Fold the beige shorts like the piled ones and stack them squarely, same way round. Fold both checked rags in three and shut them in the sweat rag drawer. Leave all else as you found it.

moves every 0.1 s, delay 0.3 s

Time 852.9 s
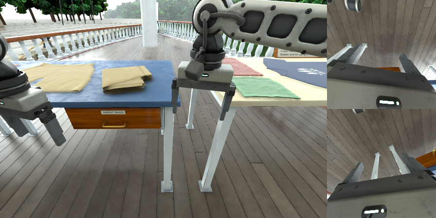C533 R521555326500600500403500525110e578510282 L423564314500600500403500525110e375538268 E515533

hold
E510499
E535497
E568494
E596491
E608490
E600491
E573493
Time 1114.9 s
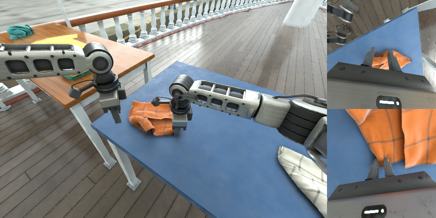C545 R512618335500600500504500600011e574558297 L458595333500600500472500596036e399527294 E502545

R500502500500500500494
R500502500500500500494
hold
hold
hold
hold
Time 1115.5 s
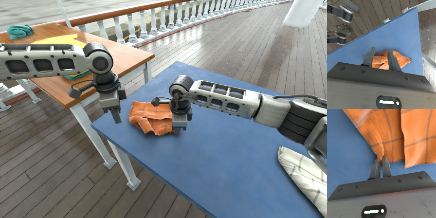C545 R512618335500600501504499600008e574558297 L458595333500600500472500596036e399527294 E502545

R501499499
R501496499
R500492500
R500489501
R502485501500500502500
R504481501500500503500
R506477503500500503500
R509474504500500503500
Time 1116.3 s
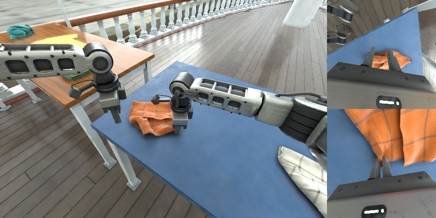C545 R513615334500600501504499600008e575556298 L458595333500600500472500596036e399527294 E502545

R511473504500500504500
R513473505500500504500
R513475505500500503500
R513478504500500503500
R512482502500501503500
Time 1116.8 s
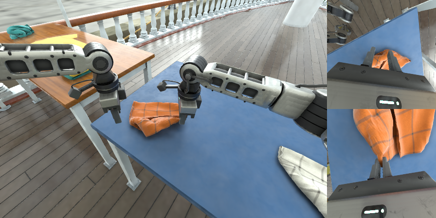C545 R517602336493600501504499600008e581551297 L458595333500600500472500596036e399527294 E502545

R513485501500501504500
R513487501500501504500
R514488500500502503500
R515488499500502503500
R516489498500501504500
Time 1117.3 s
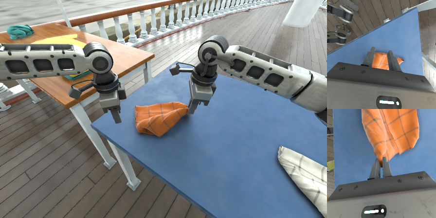C545 R524591338487599501505499600008e589547295 L458595333500600500472500596036e399527294 E502545

R516491498500501504500
R516493498500501503500
R517493497500501503500
R517495496500501503500
R511498498500501502500
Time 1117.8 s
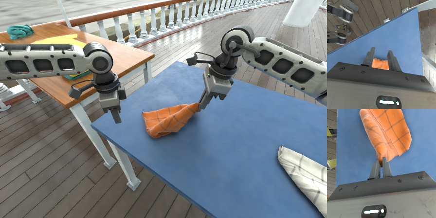C545 R532584337480598502507499600008e597545290 L458595333500600500472500596036e399527294 E502545

hold
hold
hold
hold
hold
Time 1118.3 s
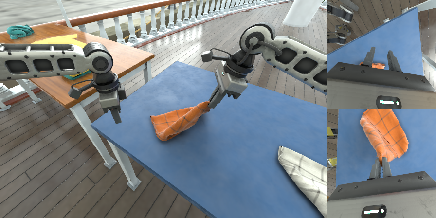C545 R539582336476597503509500600008e603545286 L458595333500600500472500596036e399527294 E502545

hold
R503499506501499500500 L510499495499494500500
R505499512502497500500 L520498491499488500500
R506500515502497500500 L525498491500485500500
R505500515502497500500 L525498492500485500500
R504500516502497499500 L525499492500485500500e517496510
R504500516503496499500 L526499492500485500500e518497510
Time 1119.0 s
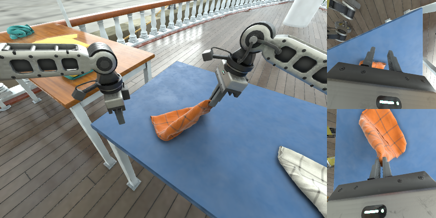C545 R540582339476597503507498600008e602545286 L463594331500600500463500593036e401527296 E502545

R503500516503496500500 L527499493500486500500e519499510
R502500517502497500500 L527500493500486500500e521500510
R502501518503497500500 L527500494500485500500e521498509
R501502518503496500500 L528500495500484499500
R500502519503496500500 L529500496500485499500
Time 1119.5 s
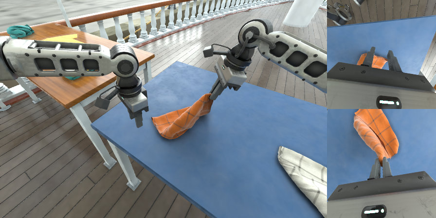C545 R542582347476597506500494600008e599544289 L477594327500600500438500579036e411526301 E502545

R498503520503496500500 L530501496500485500500
R497504521503496500500 L531502497500485500500
R497505522503496500500 L531502498500485500500
R496506522503496500500 L532502498500485500500
R495506521503496500500 L530502498500486500500e530500504
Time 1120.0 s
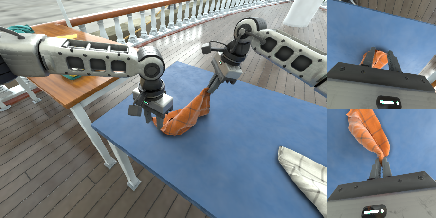C545 R542583358476597509493489599008e593543293 L493594324500600500418500558036e424526306 E502545

R497503513 L518501499500491500500
R499501504 L506501500
R500501500501500500500
hold
hold
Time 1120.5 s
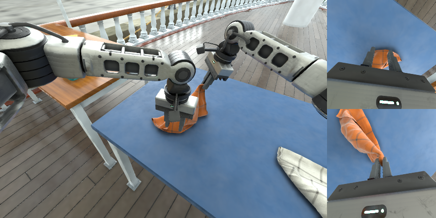C545 R540587368475596511486485598008e585543297 L508596323499600499406500535036e439528309 E502545

hold
hold
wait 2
R499488496502502499500
R498476491504504498500
R498471489505505497500
